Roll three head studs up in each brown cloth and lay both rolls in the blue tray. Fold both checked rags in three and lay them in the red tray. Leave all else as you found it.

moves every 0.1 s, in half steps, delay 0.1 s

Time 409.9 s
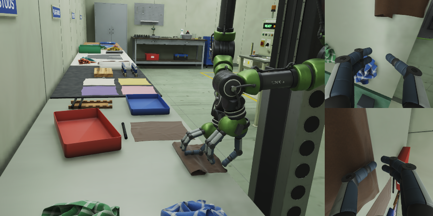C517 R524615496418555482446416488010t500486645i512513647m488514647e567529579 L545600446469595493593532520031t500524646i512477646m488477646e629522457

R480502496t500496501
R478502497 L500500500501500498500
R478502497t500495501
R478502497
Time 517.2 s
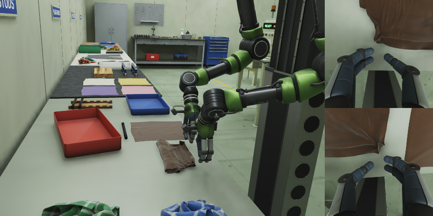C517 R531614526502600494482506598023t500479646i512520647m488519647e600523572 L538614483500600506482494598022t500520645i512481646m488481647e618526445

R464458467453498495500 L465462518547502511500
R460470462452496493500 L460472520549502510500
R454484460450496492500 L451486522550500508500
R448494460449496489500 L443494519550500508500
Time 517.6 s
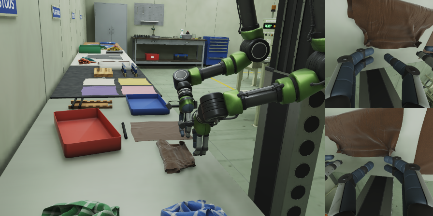C517 R526608521506595470482530594023t500479646i512520647m488519647e598525564 L532609487495595530484469594022t500520645i512481646m488481647e618526451

R442502466451498490500 L435502512548498507500
R438508471455500489500 L433506505546496509500
R442510479461502491500 L435508500539496509500
R448514485466502493500 L442512496533496509500
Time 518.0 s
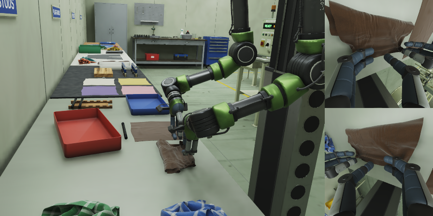C517 R516609514511582445484557581023t500479646i512520647m488519647e581530560 L521609489490583556485444581022t500520645i512481646m488481647e603530454

R459518491476502496500 L456516494525498506500
R470520494484500497500 L468518494518498504500
R482518496490500499500 L482518496
R491516497 L491516497506500502500
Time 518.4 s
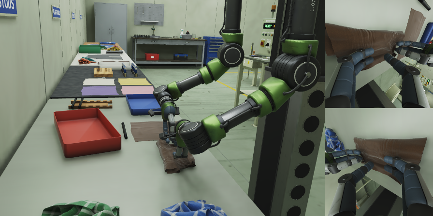C517 R510611513513576436486565574023t500479646i512520647m488519647e572531560 L515611489487575564486434574022t500520645i512481646m488481647e595531453

hold
hold
hold
hold
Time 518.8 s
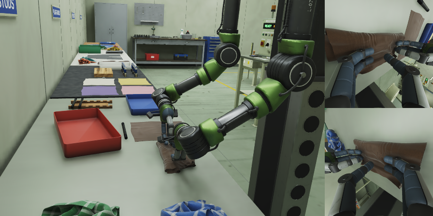C517 R509613512513575435486567573023t500479646i512520647m488519647e568531560 L514613489487574566486433573022t500520645i512481646m488481647e591531452

R502500501
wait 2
L502500501
R502500501 L502502501
hold
R502502501 L502502501
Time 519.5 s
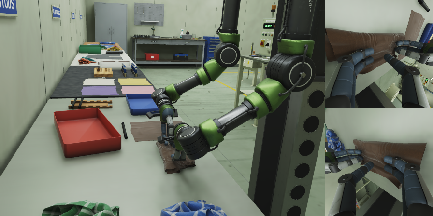C517 R509613512513575435486567573023t500479646i512520647m488519647e568531560 L514613489487574566486433573022t500520645i512481646m488481647e591531452

hold
R502502501 L502502501
R502502501 L502502501
L503502499
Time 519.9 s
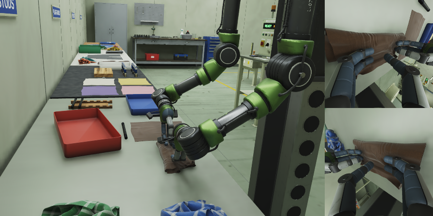C517 R509614512513575435486567573023t500479646i512520647m488519647e568531560 L514614489487574566486433573022t500520645i512481646m488481647e591531452

L503502499
L501502498
R496500499 L494504498
R491500497 L488504498
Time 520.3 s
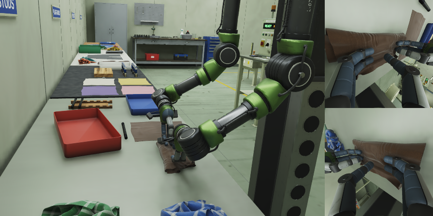C517 R509614513513575435486567573023t500479646i512520647m488519647e567531560 L514614488487574566486433573022t500520645i512481646m488481647e590531452

R483500494 L484502497
R480500496 L482502496
R480500496 L482502496
R482502496 L480502496
